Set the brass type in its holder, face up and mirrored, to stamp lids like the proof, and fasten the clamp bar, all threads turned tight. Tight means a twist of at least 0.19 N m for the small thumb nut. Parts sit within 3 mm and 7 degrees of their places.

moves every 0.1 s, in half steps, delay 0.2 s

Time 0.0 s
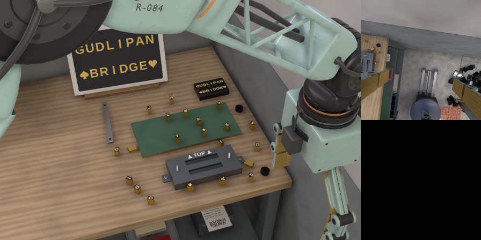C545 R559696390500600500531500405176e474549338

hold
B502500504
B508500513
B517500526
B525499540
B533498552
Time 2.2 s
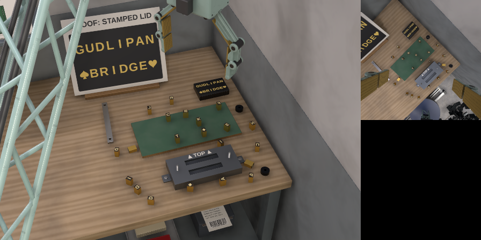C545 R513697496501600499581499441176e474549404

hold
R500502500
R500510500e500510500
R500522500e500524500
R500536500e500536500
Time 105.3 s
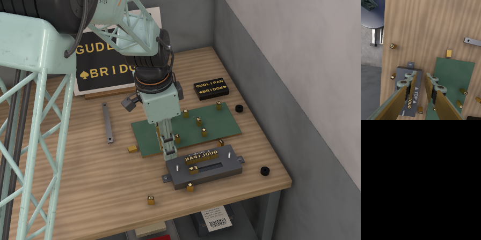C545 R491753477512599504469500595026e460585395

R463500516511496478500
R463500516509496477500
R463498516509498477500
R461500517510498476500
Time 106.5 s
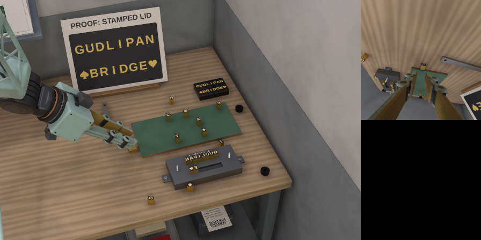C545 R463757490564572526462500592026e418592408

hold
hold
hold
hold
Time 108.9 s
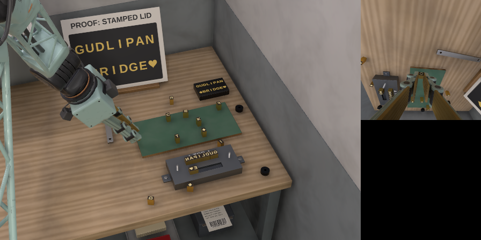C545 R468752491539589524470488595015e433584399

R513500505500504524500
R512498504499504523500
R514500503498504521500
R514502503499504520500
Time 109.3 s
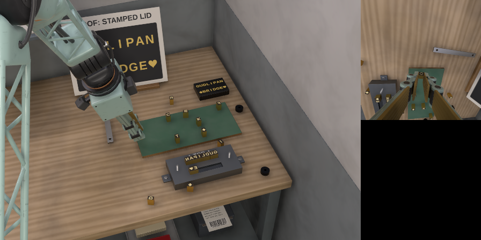C545 R471752492522595523476483596015e442583396

R514502503499504523500
R513500501498506526500
R515500504498506528500
R518500505497506531500
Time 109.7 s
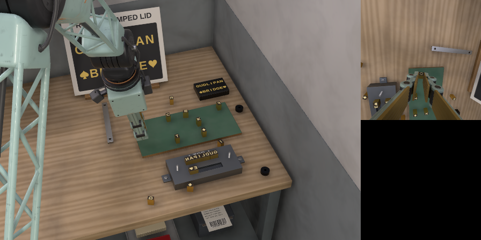C545 R474752492508597521482481597015e450583396

R521500505494508538500
R523500506493510546500
R526502506491510550500
R529502507492510552500
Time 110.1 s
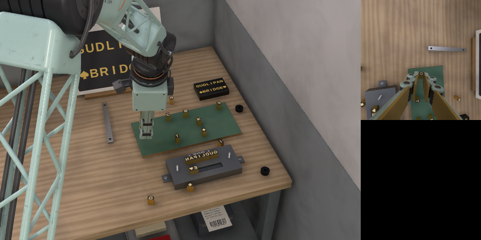C545 R478752493486597517493481598015e462587397

R529504507489510551500
R529506507489510551500
R528510505488508550500
R527514504488508547500
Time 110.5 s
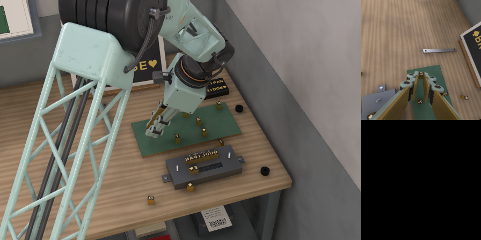C545 R484752495454588512506489599015e481598404

R518526502491506536500
R509536499495504521500
R502536499
R502530499498502501500
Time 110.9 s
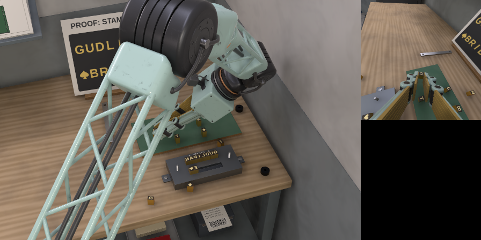C545 R489756496431572509512499599015e499616412

R501522497
R499514498
R500506500
hold
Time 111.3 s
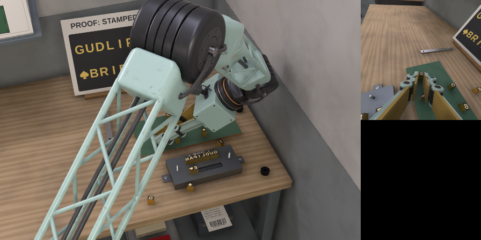C545 R489762496429570509513500599015e503621415

hold
R500500500
hold
hold
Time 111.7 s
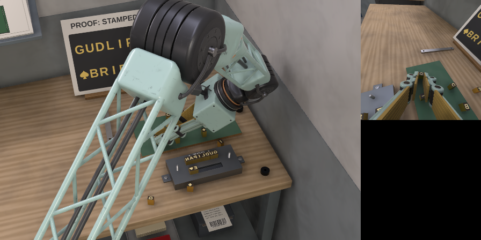C545 R489762496430570509513500599015e503622415

hold
R500500500500500500510
R500500500500500500509
hold
hold
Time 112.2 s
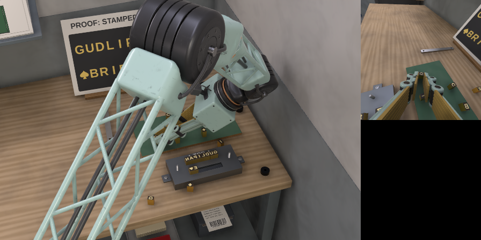C545 R489762496430571509513500599015e503621415

R504496499
R513488498
R524474496499500496500
R531460496498500487500
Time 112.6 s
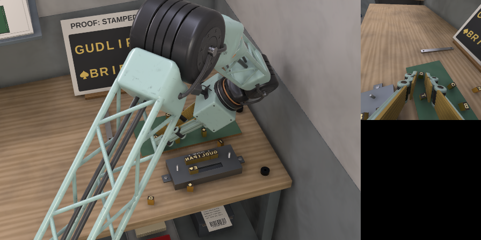C545 R490761496430571509513500599024e503621415

R522456497497498475500
R500470500495498465500
R478486503492500457500
R467498505493500451503
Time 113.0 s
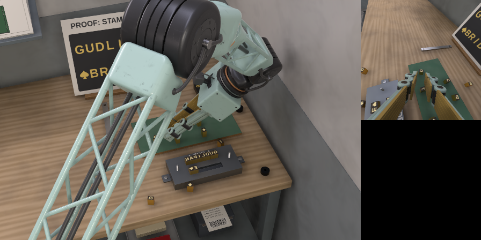C545 R495754495439579508513500599024e500615411

R462502504493500451500
R462502504493500451500
R463502503494500453500
R463504506494500456500
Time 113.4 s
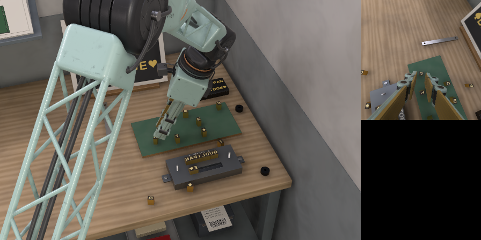C545 R488753496467594504513500599027e481602408

R469508504494500460500
R478512503495500472500
R486510500499498484500
R494506502500498493500
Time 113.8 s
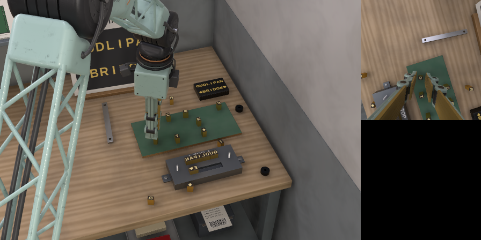C545 R481754497495600500514500599027e463595408

hold
hold
hold
R500510500
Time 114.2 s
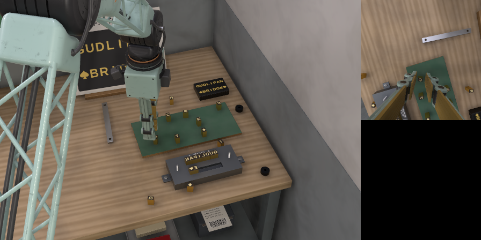C545 R480755497500600500513500599027e458595409

R502520499
R502524499
R500520500500498500473
R500514500
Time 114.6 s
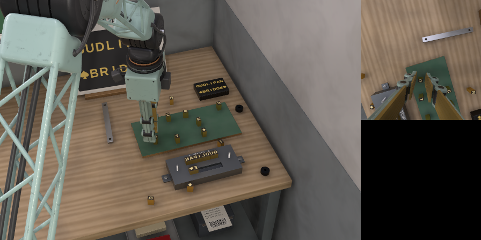C545 R480758497500600500513500599027e459596410

R500506500500500500500
hold
hold
hold
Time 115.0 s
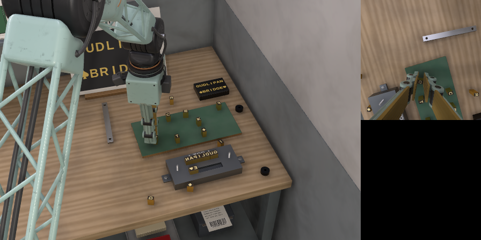C545 R480760497500600500513500599015e459598411

R500496500
R500484500
R502470499500504500500
R513456491500526500500
R525450483500552500500
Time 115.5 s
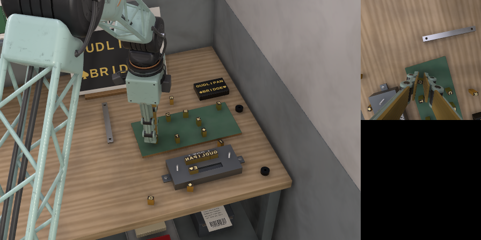C545 R480759497500600500513500599015e459597411

R535464473498570501500
R537486470498580501500
R542500469498586501500
R542498469499586498500
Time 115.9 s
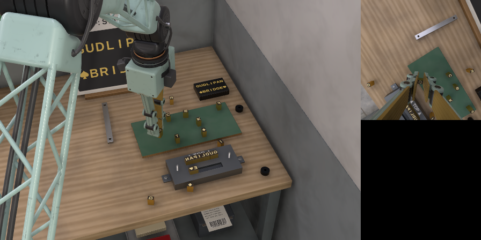C545 R485749493500600501545500589015e460592404

R543498471499586498500
R542502469499586498500
R541500467499588498500
R542500469499590498500
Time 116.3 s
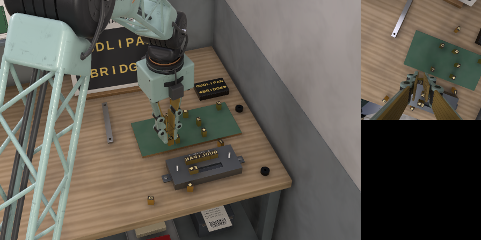C545 R494750487500600501590500544015e465590400

R543500468497590499500
R543500468498590501500
R543500468500590500500
R543500468499590498500
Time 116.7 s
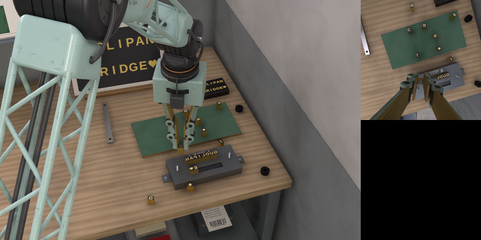C545 R503750480500600500598500478015e470588397

R542502469499588498500
R540502470499584498500
R532506476499566498500
R520510484497542499500
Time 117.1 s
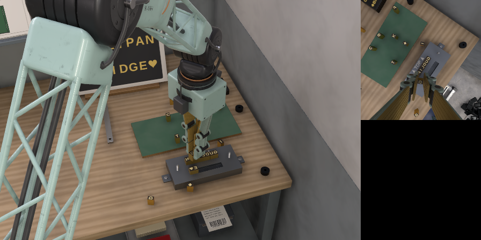C545 R512750473499600501562501421015e475587393

R510510493497522499500
R503504498499508498500
hold
hold
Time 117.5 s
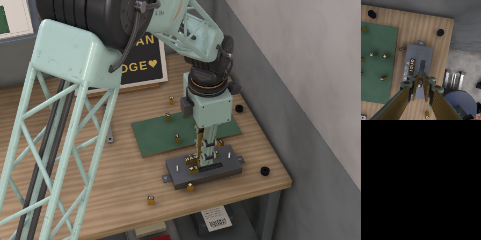C545 R517752469499600500530500405015e478587392

R498504501
R497508499502500499500
R499516498
R499522498
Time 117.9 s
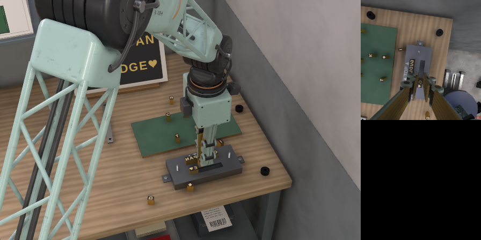C545 R517752469500600500530500405015e478587392

R500524500
R497516499
R497510499
R497508499
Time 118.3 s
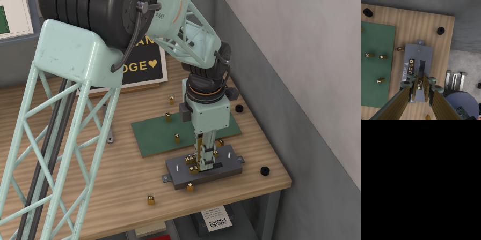C545 R517756469501600500530500405015e478589393

R499508498
R499508498501500502500
R499506498
hold
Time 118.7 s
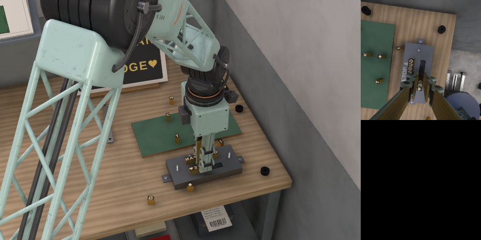C545 R517758469501600501530500405015e478589394

hold
hold
R499500498500500500510
R499500498500500500506
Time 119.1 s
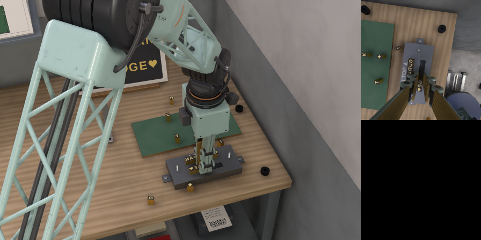C545 R517759468500600501530501405015e479590394

hold
hold
R500494500
R500480500
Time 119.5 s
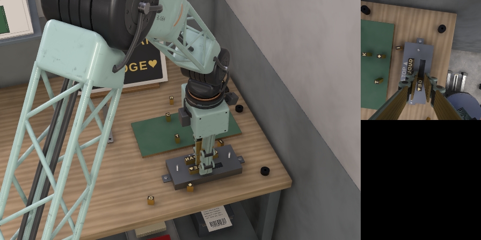C545 R517759468501600501530501405021e479589394

R487472492500518500505
R470472477498548501500
R457482469498570501500
R455492466500576500500
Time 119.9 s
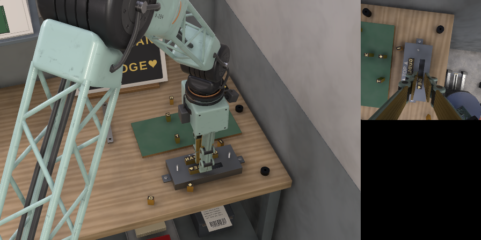C545 R516755468501600501525501403021e477587392

R453498464499576503500
R452498462499578503500
R455500466499578503500
R453500464498576501500
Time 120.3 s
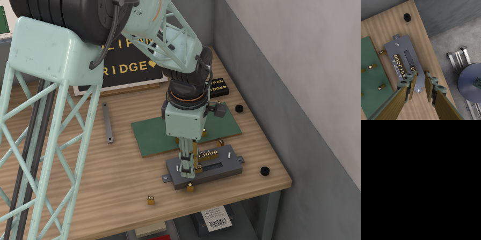C545 R506753460501600501471502404026e471582387

R455500466497576502500
R452500465498576504500
R453500464499576503500
R455504466499576503500
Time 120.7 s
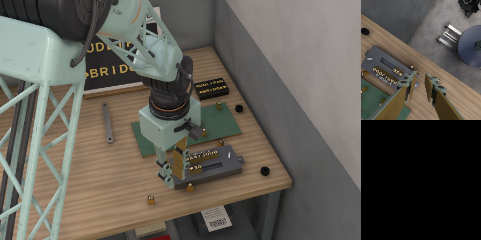C545 R496753453501600501423502436026e466578382

R455508466498576501500
R461514468497568502500
R471520479498546504500
R486522490499524503500
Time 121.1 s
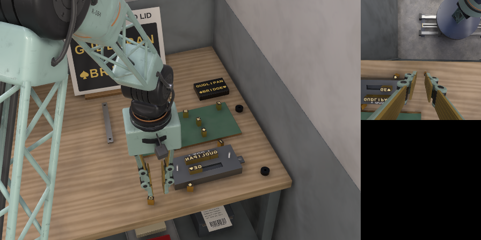C545 R486754445501600501401501489026e460575379

R495514496
hold
hold
hold
